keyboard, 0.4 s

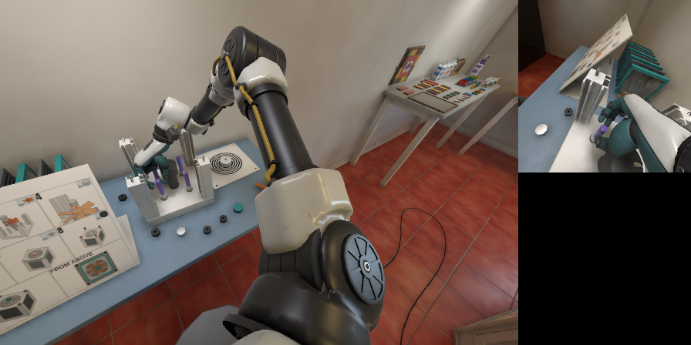R -276 488 422, 14 96 -22, -90 4 -42, 22, tips 15 28 124, 24 65 125, 6 65 125, -10 40 59, -22 41 54. Base. Head -64 42. Camera 610, 6 70 71, 100 -9 0

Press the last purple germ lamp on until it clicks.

> d1 r3 s1 ring 0 0 1 little 1 -1 3
